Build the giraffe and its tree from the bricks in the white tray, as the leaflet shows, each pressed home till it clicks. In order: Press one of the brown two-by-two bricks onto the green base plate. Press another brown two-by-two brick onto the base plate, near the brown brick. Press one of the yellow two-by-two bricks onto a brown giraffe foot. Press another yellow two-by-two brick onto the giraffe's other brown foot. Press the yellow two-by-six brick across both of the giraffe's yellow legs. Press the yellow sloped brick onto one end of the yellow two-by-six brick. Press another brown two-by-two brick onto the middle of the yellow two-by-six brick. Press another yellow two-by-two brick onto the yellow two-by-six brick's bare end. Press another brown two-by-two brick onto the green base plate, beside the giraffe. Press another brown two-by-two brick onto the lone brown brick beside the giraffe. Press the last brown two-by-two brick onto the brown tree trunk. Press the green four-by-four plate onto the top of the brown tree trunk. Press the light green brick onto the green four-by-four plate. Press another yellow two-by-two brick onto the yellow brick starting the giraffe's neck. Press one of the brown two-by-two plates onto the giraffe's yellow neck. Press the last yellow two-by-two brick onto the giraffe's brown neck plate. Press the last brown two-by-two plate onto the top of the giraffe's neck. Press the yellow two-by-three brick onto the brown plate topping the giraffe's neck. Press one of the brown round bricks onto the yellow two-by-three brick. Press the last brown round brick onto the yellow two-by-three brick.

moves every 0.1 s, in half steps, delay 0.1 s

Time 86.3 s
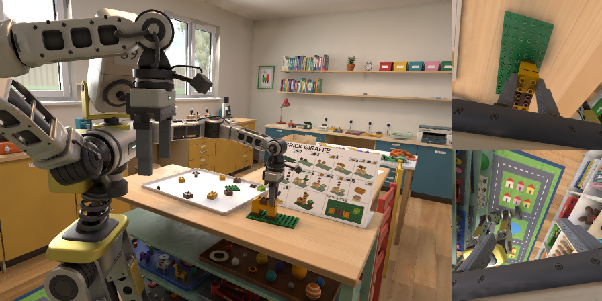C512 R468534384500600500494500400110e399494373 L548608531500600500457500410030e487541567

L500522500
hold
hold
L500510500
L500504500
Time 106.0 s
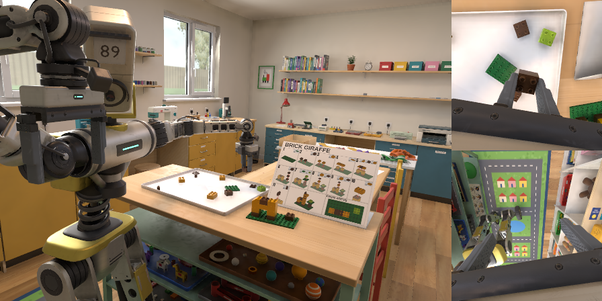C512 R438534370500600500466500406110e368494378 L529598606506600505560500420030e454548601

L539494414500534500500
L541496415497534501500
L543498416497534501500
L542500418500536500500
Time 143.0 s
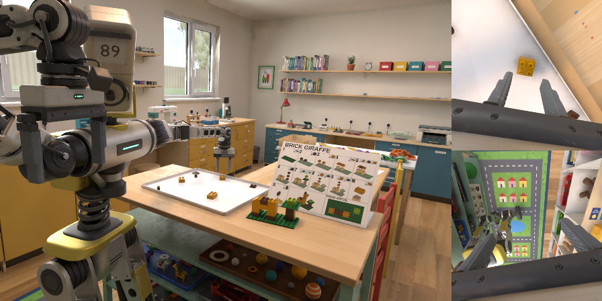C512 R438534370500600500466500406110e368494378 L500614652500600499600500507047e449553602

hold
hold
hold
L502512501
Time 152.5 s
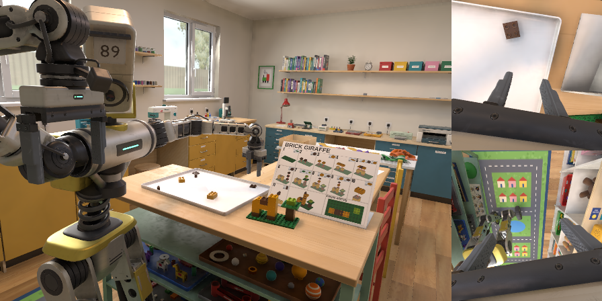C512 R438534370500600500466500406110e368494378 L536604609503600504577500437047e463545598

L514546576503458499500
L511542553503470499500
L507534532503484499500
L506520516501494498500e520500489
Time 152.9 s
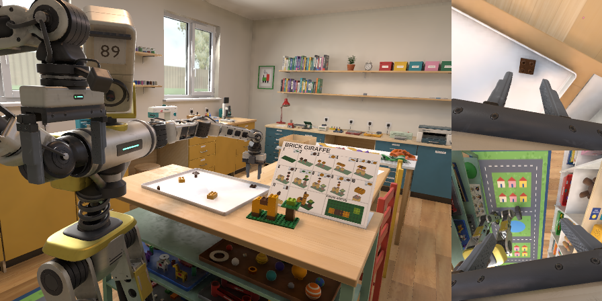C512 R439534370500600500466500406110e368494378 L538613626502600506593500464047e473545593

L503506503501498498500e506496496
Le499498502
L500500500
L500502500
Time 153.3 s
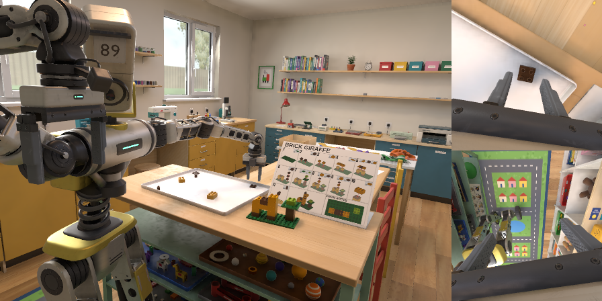C512 R438534370500600500466500406110e368493378 L539616627503600507594500467047e475545592

L501514498
L501526498500498500500
L500528500
L500526500
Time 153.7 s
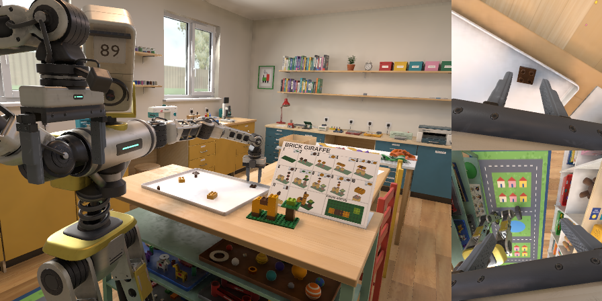C512 R438534370500600500466500406110e368493378 L539619627503600507595500467047e476546591

L500522500
L500518500
L500512500
L501508498
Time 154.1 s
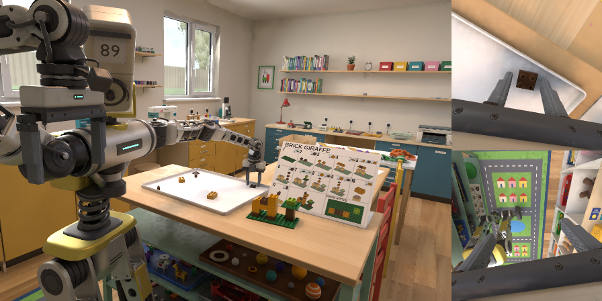C512 R438534370500600500466500406110e368493378 L539624627502600507595500468047e477548590

hold
hold
L500500500500500500460
L500500500500500500460
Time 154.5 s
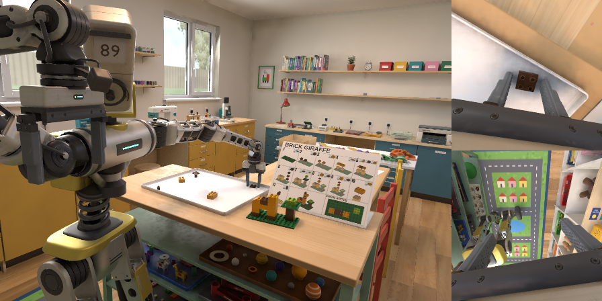C512 R438534370500600500466500406110e368493378 L539625627503600507595500468047e478549590

L500500500500500500460
hold
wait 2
L500476500
L500450496
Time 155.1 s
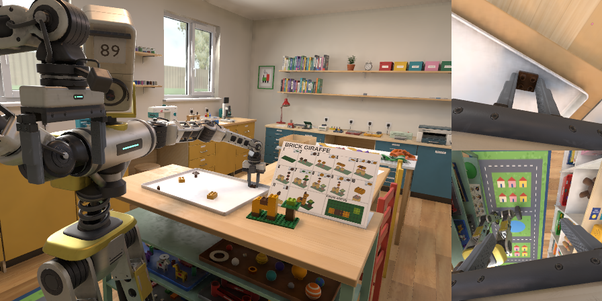C512 R438534370500600500466500406110e368493378 L539625627503600507595500468031e478549590

L497434472499510502500
L496430446499524502500
L496438426500538500500
L496452412500548500500
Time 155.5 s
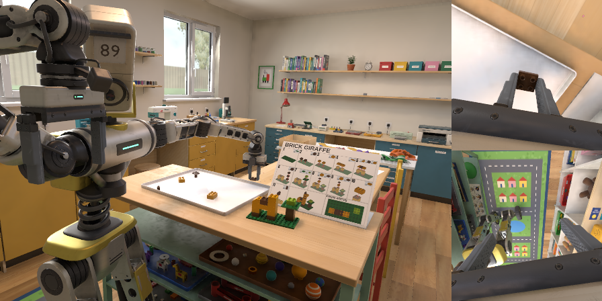C512 R438534370500600500466500406110e368493378 L539612621503600507591500459031e470545595

L495462405500552500500
L495466401499552502500
L497470400499552502500
L500472399497552501500
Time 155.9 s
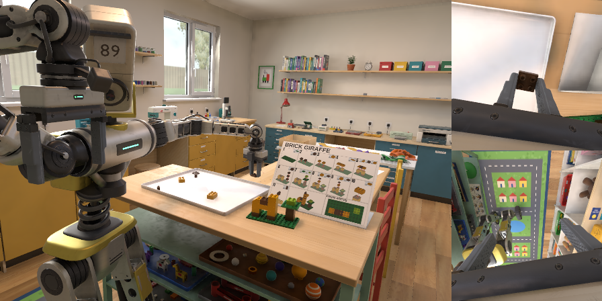C512 R438534370500600500466500406110e368493378 L538602601506600506570500429031e463545598

L502474398497552501500
L506478400499552502500
L511480399499552502500
L514482397500550500500
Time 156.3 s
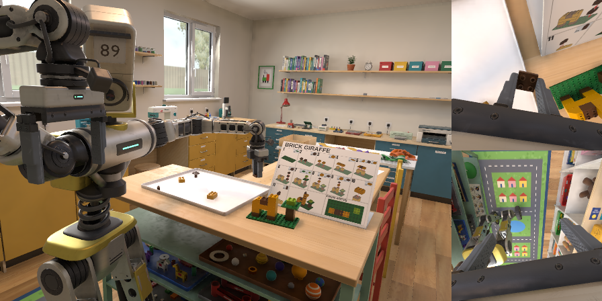C512 R438534370500600500466500406110e368493378 L538596579507600503537500407031e465544597

Re500502500 L518486398498550499500e544476476
L520488399498552499500
L523488401500552500500
L523494401500550500500
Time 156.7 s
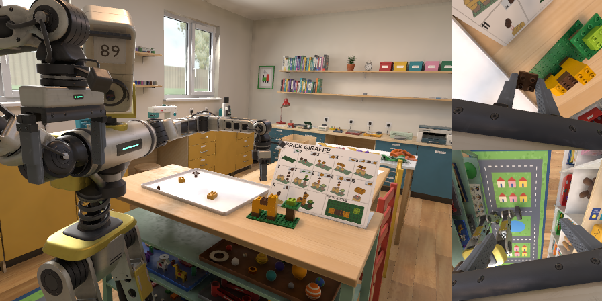C512 R438534370500600500466500406110e368494378 L542593557508600500498500400031e475539591

L525496406498548499500
L521502415498542499500
L516510437500530500500
L511514461500516500500e522492475
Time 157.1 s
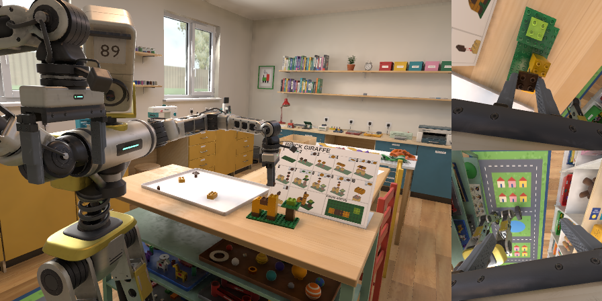C512 R438534369500600500466500406110e368494378 L547592536507600497463500407031e486536582

L506510483498506499500e509496489
Le501498498
L500500500
L500500500500500500500
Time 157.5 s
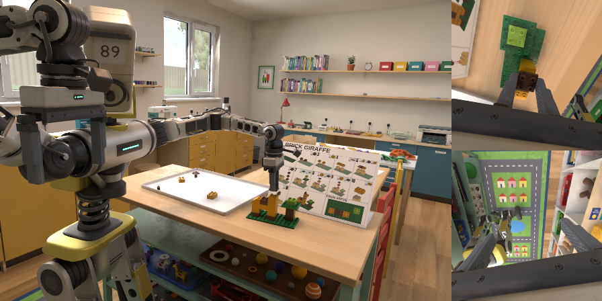C512 R438534370500600500466500406110e368494378 L549594531507600496456500410031e489535578

L498502499
L500512500
L499522502
L500522500
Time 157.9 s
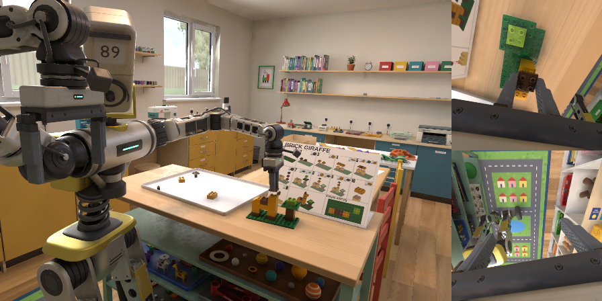C512 R438534369500600500466500406110e368494378 L549595530507600496456500410031e489535578

L500516500
L500510500
L500510500
L500512500
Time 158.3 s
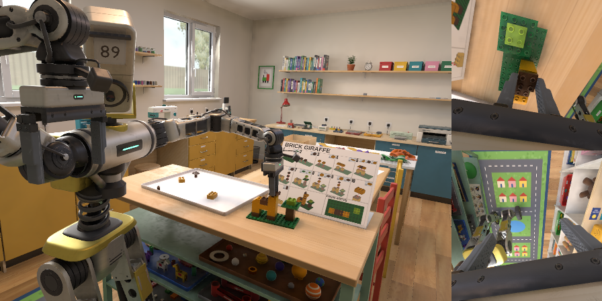C512 R438534370500600500466500406110e368494378 L549599530507600497456500410031e490536578

L500514500
L500518500
L500522500
hold
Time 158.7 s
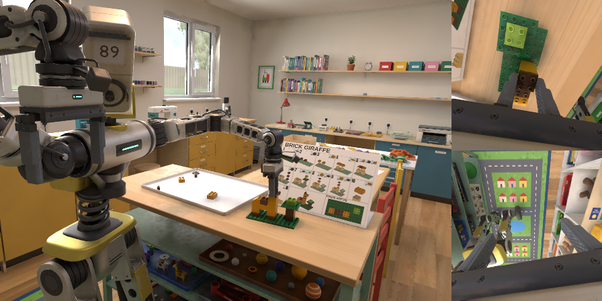C512 R438534369500600500466500406110e368494378 L549600530508600496456500410031e490536578

hold
L500510500
L500504500
L500502500
hold
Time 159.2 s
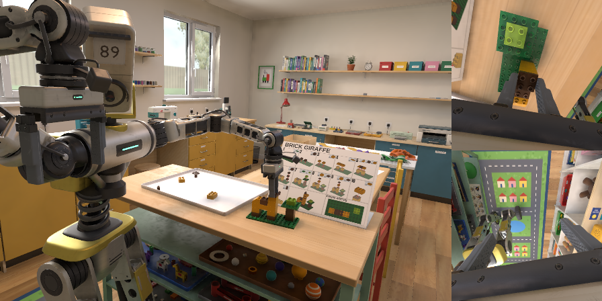C512 R438534370500600500466500406110e368494378 L549600530507600497456500410031e490537578

hold
L500502500500500500514
hold
hold
hold
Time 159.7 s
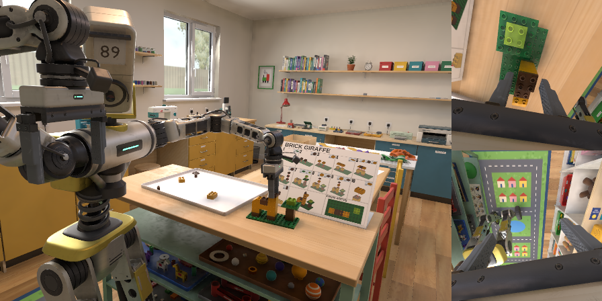C512 R438534370500600500466500406110e368494378 L549601530507600497456500410045e490537578

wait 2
L500484500
L500468500
L500454500
L500452500
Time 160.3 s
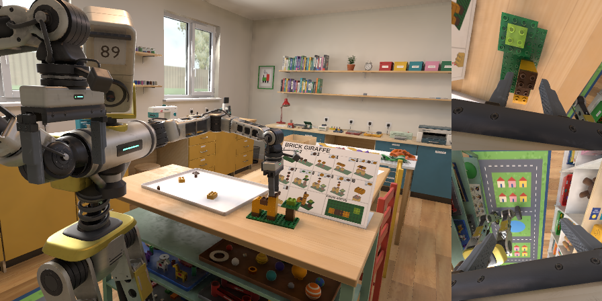C512 R438534370500600500466500406110e368494378 L549597531507600496456500410045e489536579

L500470500
L500490500
hold
hold
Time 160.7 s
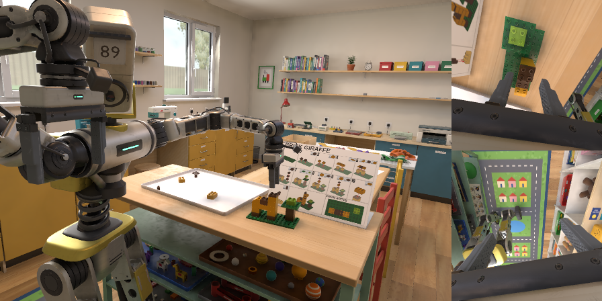C512 R438534370500600500466500406110e368494378 L549591531507600496456500410045e489534579

B500500504
B500500514
B500500528
R502500501 B500500541
L500500504 B500500553
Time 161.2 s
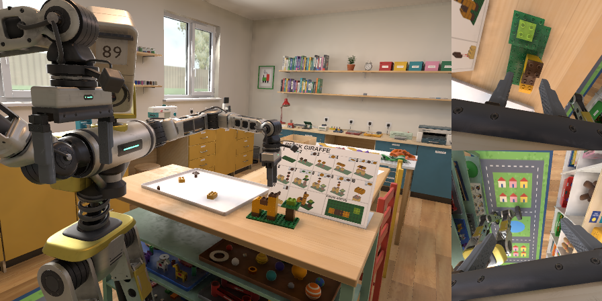C512 R443534371500600500470500404110e373494377 L546590537508600497460500408045e485534582

R502500501 B500500562
L499500502 B500500569
B500500571
B500500571
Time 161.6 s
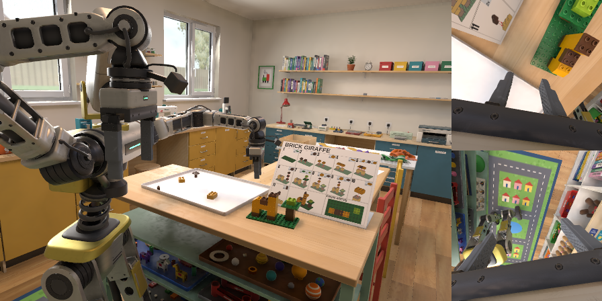C512 R463534380500600500488500401110e393494373 L533591562508600498477500403045e464534595

R500500500 L500500500 B500500567
B500500561
B500500552
B500500540
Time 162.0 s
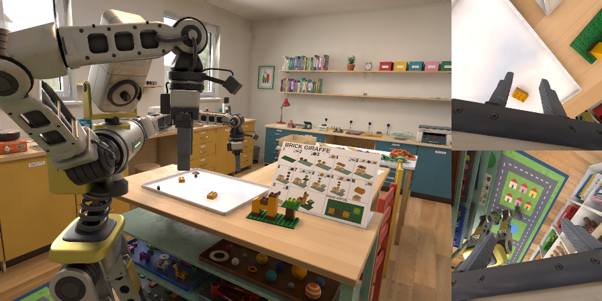C512 R482534395500600500509500400110e415494373 L514591587508600500498500400045e439534606

L500500497 B500500526
R499500498 L502500496 B500500512
R498500497 L503500498
hold
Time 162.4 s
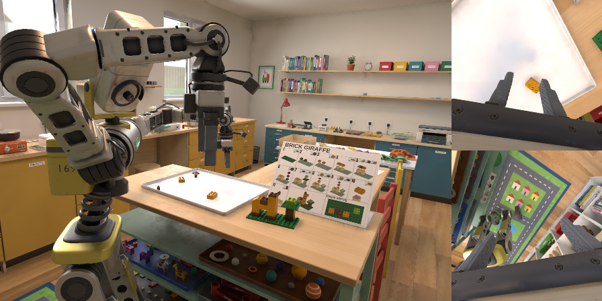C512 R490534402500600500518500402110e425494374 L504591596508600501507500400045e429534608

hold
hold
L481506514500498500500
L459514529500496503500
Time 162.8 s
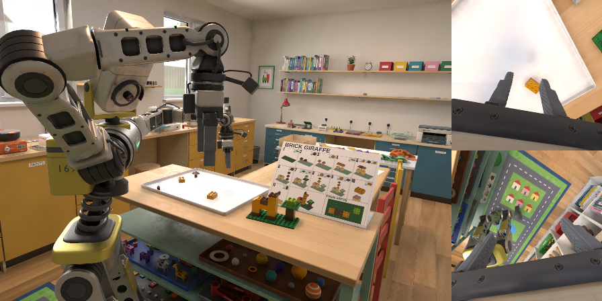C512 R489534401500600500518500402110e424494374 L505591596508600501507500400045e429534608

L438522544500494503500
L424528555500492503500
L419530558500492503500
L419530558500492503500
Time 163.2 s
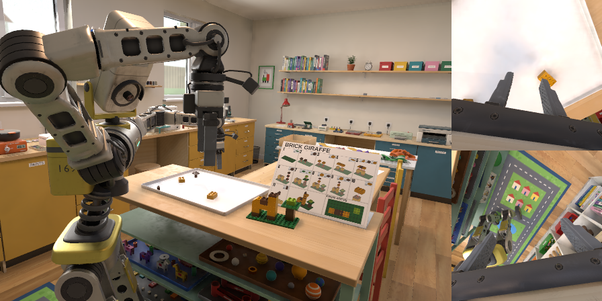C512 R489534401500600500518500402110e424494374 L492595605507600501511500401045e417538611

L419530558501492504500
L419530558501492504500
L419530558500492503500
L419530558498492504503
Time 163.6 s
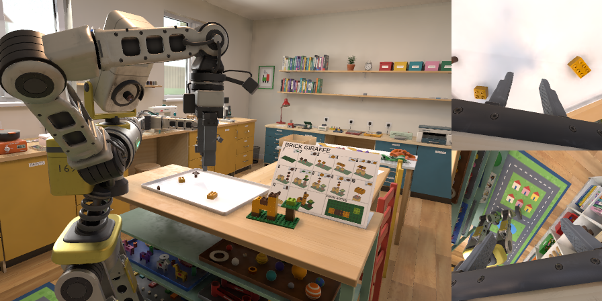C512 R489534401500600500518500402110e424494374 L474602618504600501517500401045e400545612

L419532558498492504500
L420532557501490504500e444526484
L425532554501492504500e452524485
L435534547500494503500e461514486
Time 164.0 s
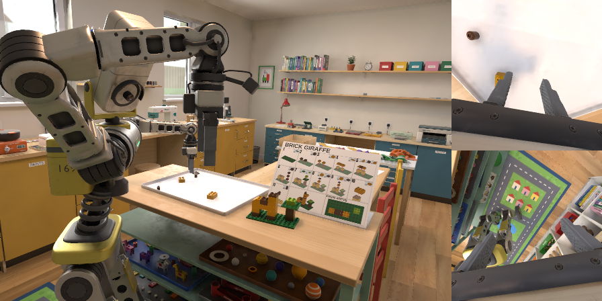C512 R489534401500600500518500402110e424494374 L456609631502600500524500403048e386550609

L450532533500494503500
L471526521
L487516509
L497506502
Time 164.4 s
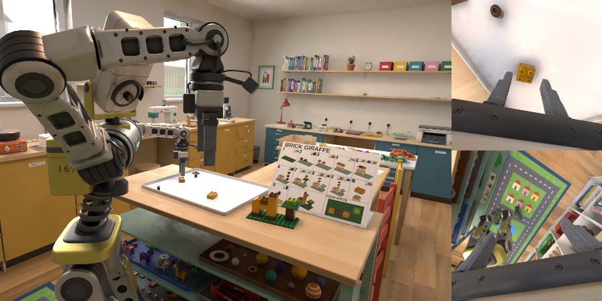C512 R489534401500600500518500402110e424494374 L445616638500600500527500404048e381552607

hold
hold
L502512499
L503522498
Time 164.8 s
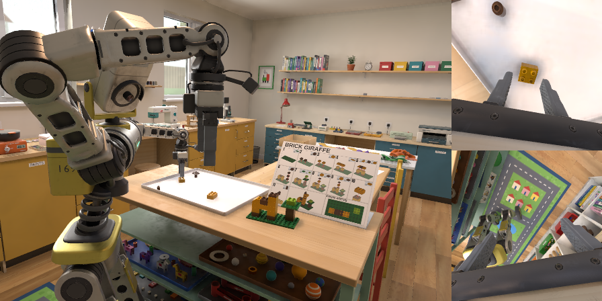C512 R489534401500600500518500402110e424494374 L445617639500600500527500404048e380552607

L502528499
L503528500
L500522500
L500514500
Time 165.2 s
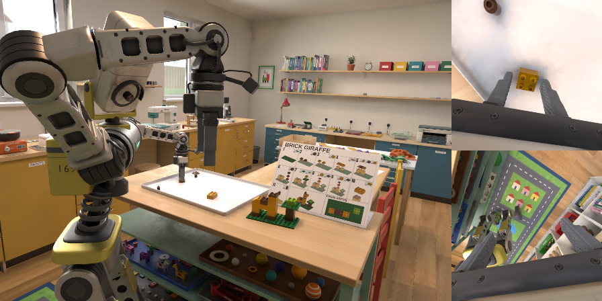C512 R489534401500600500518500402110e424494374 L445623639500600500527500404048e382551608

L500508500
hold
hold
L500498500500500500460
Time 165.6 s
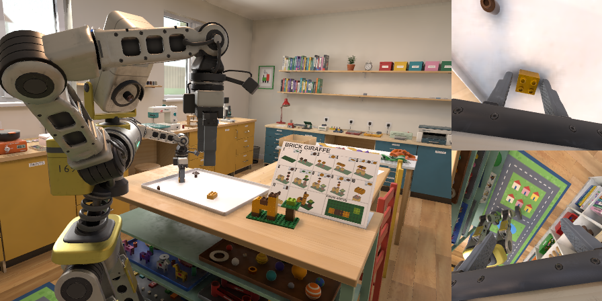C512 R489534401500600500518500402110e424494374 L445624639500600500527500404048e382551608

L500498500500500500460
L500500500500500500469
hold
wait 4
L502474499
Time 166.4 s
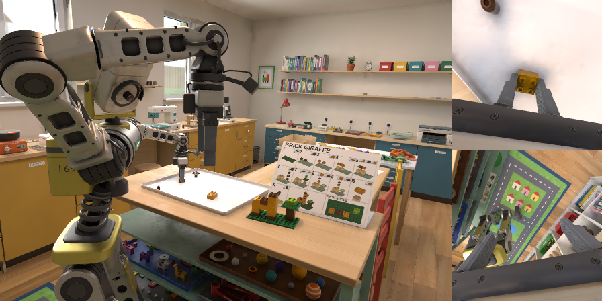C512 R489534401500600500518500402110e424494374 L445624639500600500527500404030e382551608

L505450494
L521438475500504500500
L543438454500508500500
L562452438500512500500
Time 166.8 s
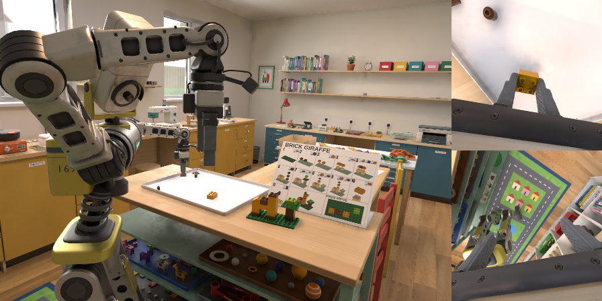C512 R489534401500600500518500402110e424494374 L448613635500600500525500403030e381551608

L568470429498514501500
L571480424498514501500
L574482425500514500500
L574484425500514500500
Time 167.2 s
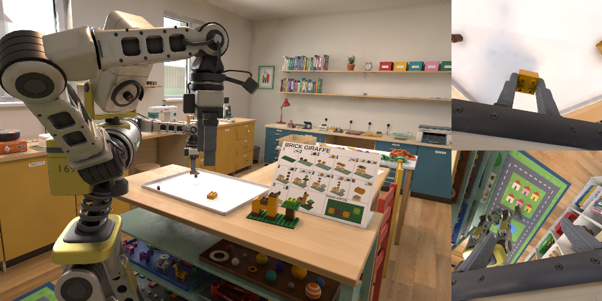C512 R489534401500600500518500402110e424494374 L464606619500600500515500401030e390548611

L571486424500516500500
Re499500498 L571486424499516498500e576472502
L572484426499514498500
L572482426500514500500
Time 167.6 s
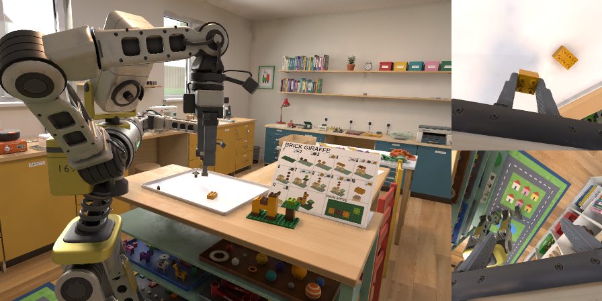C512 R489534401500600500518500402110e424494374 L480603603500600500504500400030e406543612

L571486424498516501500
L574484425499516498500
L573484423499514498500
L573484423500514500500
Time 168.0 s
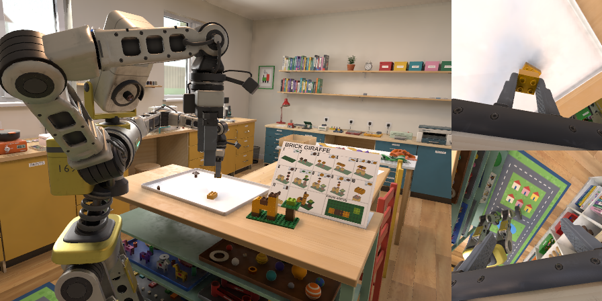C512 R489534401500600500518500402110e424494374 L496599586500600500492500400030e426537609

L572484426500516500500
L572484426499516498500e582480453
L572484426499514498500
L571484424500514500500
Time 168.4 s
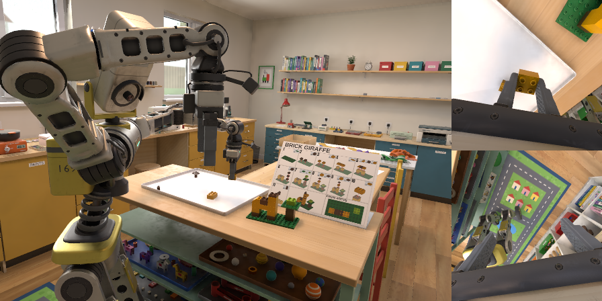C512 R489534401500600500518500402110e424494374 L512596569499600500481500402030e445533601

L571486424500516500500
L572484426500516497500
L571484424500514497500
L573484423500514500500
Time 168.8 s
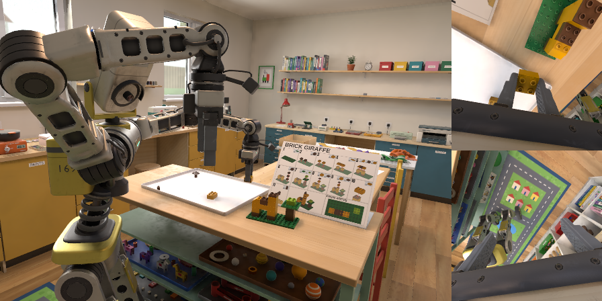C512 R489534401500600500518500402110e424494374 L528592552499600500470500405030e462532586

L572488426500514500500
L569490431499514498500
L562496438500514497500
L545504453
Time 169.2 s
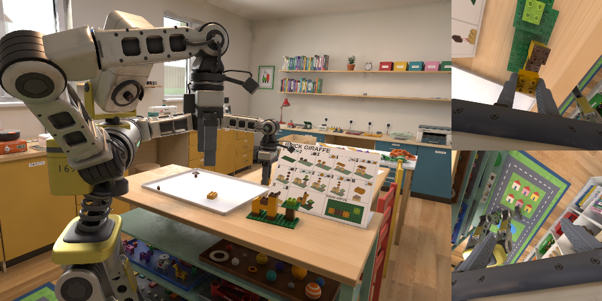C512 R489534401500600500518500402110e424494374 L545590535499600500458499409030e477534559

L529512469502504499500
L516508488
hold
L501500502
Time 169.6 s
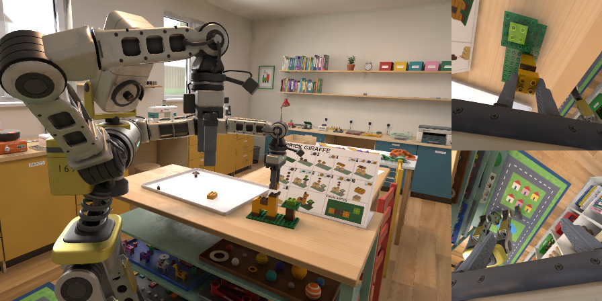C512 R489534401500600500518500402110e424494374 L549591531499600500457500410030e479537550

hold
hold
L498514501
L497524500500502500500
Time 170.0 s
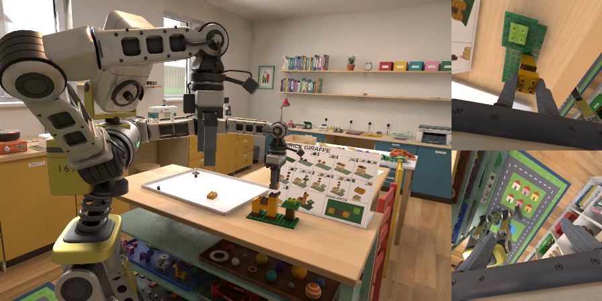C512 R489534401500600500518500402110e424494374 L549592531500600500457500410030e480537550

L500522500
L500514500
L500510500
L500510500
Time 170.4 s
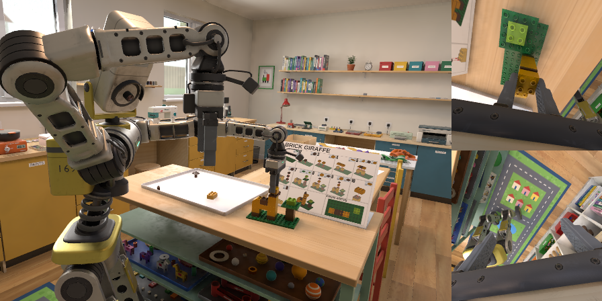C512 R489534401500600500518500402110e424494374 L548596531499600500456500410030e480539551

L500512500
L500516500
L500520500
L500522500
